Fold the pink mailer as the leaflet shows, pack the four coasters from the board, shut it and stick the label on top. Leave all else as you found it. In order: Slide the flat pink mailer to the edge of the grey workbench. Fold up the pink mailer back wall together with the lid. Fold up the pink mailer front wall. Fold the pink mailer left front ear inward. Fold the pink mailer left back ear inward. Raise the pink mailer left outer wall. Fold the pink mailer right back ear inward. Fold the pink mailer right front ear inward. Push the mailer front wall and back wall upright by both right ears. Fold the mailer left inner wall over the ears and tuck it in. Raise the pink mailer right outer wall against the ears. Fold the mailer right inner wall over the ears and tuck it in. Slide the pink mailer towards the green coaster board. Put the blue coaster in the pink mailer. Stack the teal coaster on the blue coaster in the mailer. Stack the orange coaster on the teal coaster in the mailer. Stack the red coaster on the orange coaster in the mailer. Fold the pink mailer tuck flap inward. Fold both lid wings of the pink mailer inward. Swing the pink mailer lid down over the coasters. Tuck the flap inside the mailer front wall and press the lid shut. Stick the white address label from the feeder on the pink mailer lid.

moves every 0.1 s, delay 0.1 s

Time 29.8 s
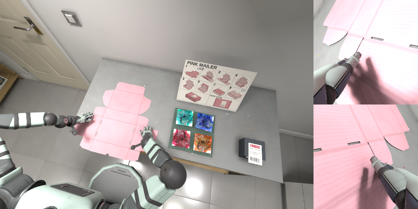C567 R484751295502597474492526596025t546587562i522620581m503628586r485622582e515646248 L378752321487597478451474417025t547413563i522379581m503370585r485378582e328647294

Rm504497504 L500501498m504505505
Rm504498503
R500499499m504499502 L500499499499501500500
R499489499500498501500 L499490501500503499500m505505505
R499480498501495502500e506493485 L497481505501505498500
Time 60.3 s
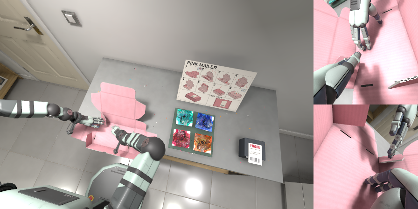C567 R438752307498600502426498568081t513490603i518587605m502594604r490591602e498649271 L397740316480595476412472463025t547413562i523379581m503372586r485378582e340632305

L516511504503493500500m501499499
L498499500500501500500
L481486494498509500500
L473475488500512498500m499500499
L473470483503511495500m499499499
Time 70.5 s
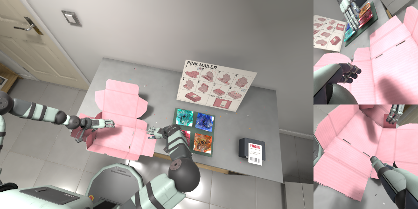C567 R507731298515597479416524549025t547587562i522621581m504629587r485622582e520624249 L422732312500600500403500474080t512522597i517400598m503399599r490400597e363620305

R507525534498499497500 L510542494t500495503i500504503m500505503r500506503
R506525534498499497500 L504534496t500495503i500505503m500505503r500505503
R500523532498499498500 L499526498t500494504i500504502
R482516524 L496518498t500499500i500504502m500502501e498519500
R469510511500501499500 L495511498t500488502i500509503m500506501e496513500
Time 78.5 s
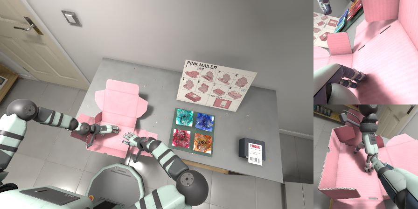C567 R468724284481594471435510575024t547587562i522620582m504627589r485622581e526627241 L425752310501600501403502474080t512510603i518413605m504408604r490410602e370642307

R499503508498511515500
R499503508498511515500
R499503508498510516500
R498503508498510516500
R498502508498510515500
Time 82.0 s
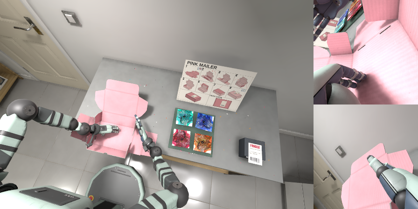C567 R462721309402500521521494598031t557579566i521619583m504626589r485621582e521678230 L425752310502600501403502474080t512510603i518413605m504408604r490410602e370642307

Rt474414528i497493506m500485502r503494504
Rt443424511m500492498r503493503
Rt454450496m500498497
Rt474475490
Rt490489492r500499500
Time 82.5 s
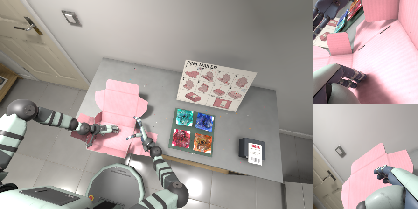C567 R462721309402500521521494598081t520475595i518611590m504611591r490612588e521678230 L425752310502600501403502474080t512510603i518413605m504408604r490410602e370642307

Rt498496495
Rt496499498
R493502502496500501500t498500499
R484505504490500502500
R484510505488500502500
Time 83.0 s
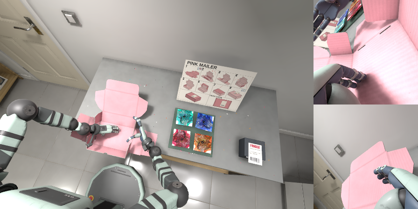C567 R459722310402499521521501598081t513469589i518611590m504611591r490611588e521677232 L425752310502600501403502474080t512510603i518413605m504408604r490410602e370642307

R491516503489500502500
R497514501492500502500
hold
R498503494498500500500
R496502486
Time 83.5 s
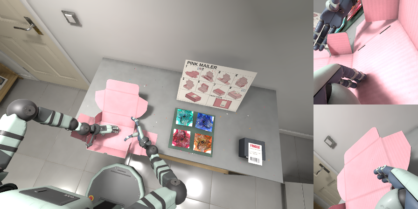C567 R457726311402499521521512597081t513469589i518611590m504611591r493611587e519678233 L425752310501600501403502474080t512510603i518413605m504408604r490410602e370642307

R495503481497500500500
R495504480496500501500r496500501
R495504480496499501500
R495505480495499501500
R496505481495500502500r494500500
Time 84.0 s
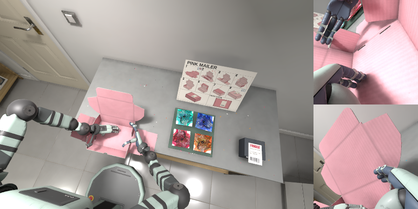C567 R454726302402500521520515597081t513469589i518611590m504611591r494611588e522677229 L425752310501600501403502474080t512510603i518413605m504408604r490410602e370642307

R496505481495500502500
R497506486500500500500r493501499
R498508493507500498500r493501499
R499509497511500498500r493501499
R500510498512500498500r493502499
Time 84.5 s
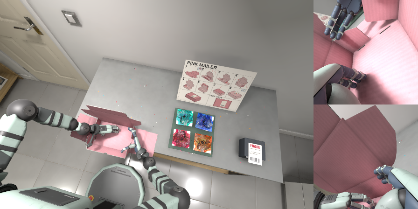C567 R453729295402500521521511597081t513469589i518611590m504611591r491609589e522678226 L425752310501600501403502474080t512510603i518413605m504408604r490410602e370642307

R500510498513500497500r493502498
R500510499512500497500r492503498
R500508500508500499500
Rr493503498
Rt496499499
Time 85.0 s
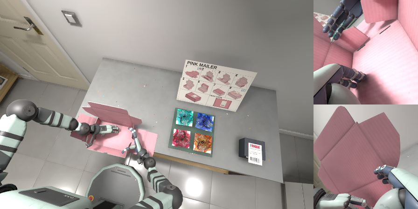C567 R453731295402500521521489597081t518470589i518611590m504611591r489611588e516686227 L425752310501600501403502474080t512510603i518412605m504408604r490410602e370642307

Rt494498499
Rt493499500i500497502m499499501r495500500
R500506499500500501500t495503504i500494505m499495504r499496504
R500507500501500500500t496507506i500491507m500492506r499492506
R501507500502500500500t496509507i500489508m500490508r499490508
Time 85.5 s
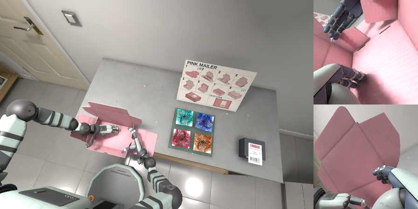C567 R453732295402500521521488597081t518472592i518607593m503608593r491609590e516686227 L425752310501600501403502474080t512510603i518412605m504408604r490410602e370642307

R501507500503500500500t494508505i500489507m500489507r498489508
R501507500503500500500t493505503i500489507m500489507r498489507
R500507499503500500500t492503501i500489505m500489505r498489506
R500507499504500501500t491503502i500489504m500489504r498489504
R500508498504500500500t491503502i500489502m500489502r498488502
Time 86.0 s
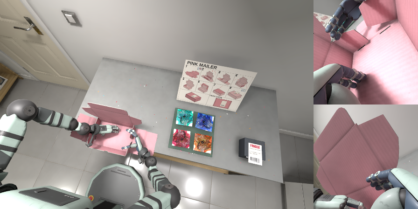C567 R454733297402501521521483596081t522486601i518589604m503591604r492592601e514688228 L425752310501600501403502474080t512510603i518412605m504408604r490410602e370642307

R500508498504501500500t490504502i500492501m500490501r498489501
R500507499504501500500t490504501i500492500m500490500r498490500
R500507499504501500500t490505501i500492500m500490500r498490500
R500508499504500500500t490505500i500490500m500489500r498489500
R499508498503500500500t490506499i500490500m500489500r498489500
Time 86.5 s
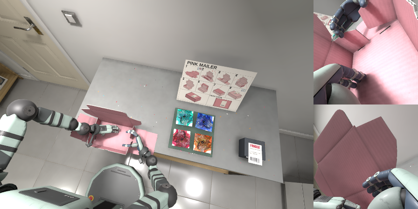C567 R455733298403500522522476595063t522499605i518574605m504575605r491575602e511691228 L425752310501600501403502474080t512510603i518412605m504408604r490410602e370642307

R499508498503501500500t490506499i500495500m500495500r498495500
R500508498504501500500t491505499i500495500m500495500r498495500
R500508498504500500500
R499508499503500500500t491501500i500497500
R500509498503501500500t493505499i500496500m500498500
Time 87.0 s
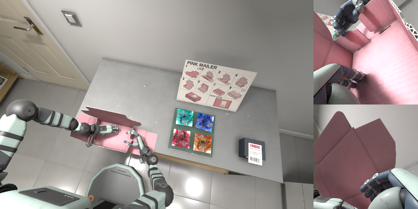C567 R456734299403500522521469593037t520516605i518565605m504565605r491565602e508694228 L425752310501600501403502474080t512510603i518412605m504408604r490410602e370642307

Rt494514497i500490499m500495499
Rt495512496i500491498
R499507498t495502499i500496499m500497499
R499506499t496493501i500502500m500501500
Rt496489502i500505501
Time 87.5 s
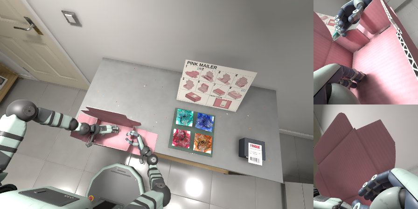C567 R457735299403500523522466591014t516532601i518556604m504560604r492565602e505696228 L425752310501600501403502474080t512510603i518412605m504408604r490410602e370642307

Rt497488503i500505501m500502501 L496503499
Rt497489502 L496485498t501502500i500497499m500501501r500498499
Rt496490501i500502500 L497464498t500505498i500494497m500500499r500496498
Rt496491501i500502500m499501500 L500450499t500506497i500493496m500497498r500495497
Rt496491501 L499450499t500505497m500496498e487456495
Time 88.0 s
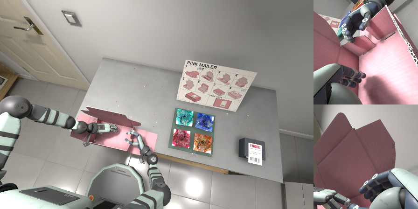C567 R457735300403500523522466591024t517525603i518562605m504562605r492564602e505696228 L424739310500600501403500474080t512514601i518409603m504407603r490407601e368629307

L493454501500503498500t499502499i500494497e478462494
Rt496492501m500501500 L485459503500506495500e472468493
L476470506500511492500e464481494
L470480509501514490500t500500499e458495495
L467485510501515489500t501500499e457502495
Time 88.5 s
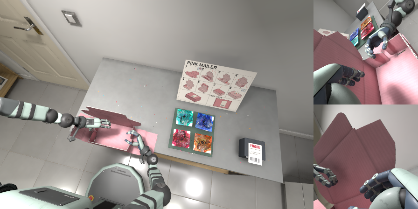C567 R456735299403500523522466591029t517522604i518563605m503563605r492564602e505696228 L417721311509600501401509486080t512516601i518407602m504405602r490405599e356616304

Ri500501500 L467487511501515489500t501500500
L465492517500515489500
L462498523499515490500
L462505530499513491500
L466508534499510492500
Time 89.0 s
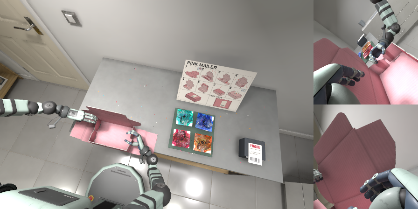C567 R456735299403500523522466591030t517521605i518563605m503564605r492565602e505696228 L396717323530595495406530515080t513516601i518407602m504405602r490405599e334623302

L478506534499506495500
L491503531
L499500519r499500500
L499499505501500500500
L485498490506500497500
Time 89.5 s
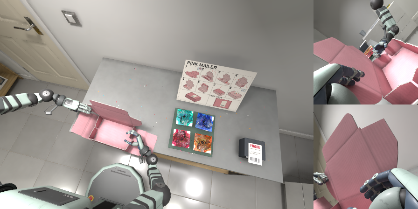C567 R456735300403500523522466591032t518520605i518563605m504564605r492566602e505696228 L390718335534594493408535521080t513516601i518407602m504405602r490404599e332634303

L469498481511500494500
L456500486513500493500
L450504497513501493500
L453512503512501493500
L461520504510501495500
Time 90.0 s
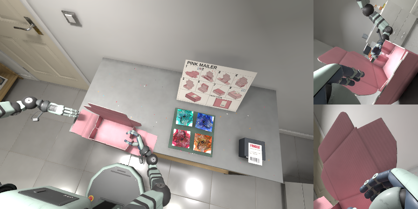C567 R456735299403500523522466592032t518520605i518563605m504564605r492566602e505696228 L370719331544589511413540529080t513516601i518407602m504405602r489404599e320633296

L478531502506500497500
L495537500
L502525499
L503508500
hold
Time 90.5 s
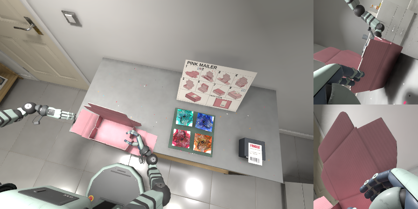C567 R456735300403500523522466592032t518520605i518563605m504564605r492566602e505696228 L362733332548586517415541533080t513516601i518407602m504405602r489404599e316651293

hold
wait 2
L502500500
L503499500
hold
hold
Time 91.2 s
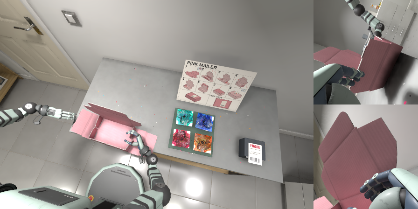C567 R456735300403500523522466592032t518520605i518563605m504564605r492566602e505696228 L363733332548586518415541532080t513516601i518407602m504405602r489404599e316651293

hold
R501506498 L517495506501503500500t500496502i500507503m500503502r500504502
R501505499 L533489511501506500500t500493503i500511503m500507503r500507503
R502504499 L540487510500506501500t500490504i500513502m500510503r500510502
R502503500 L540487505500504501500t500489502i500506500m500511501r500510501
R502502500 L538490496500503500500t500491501i500504500m500511500e515485510
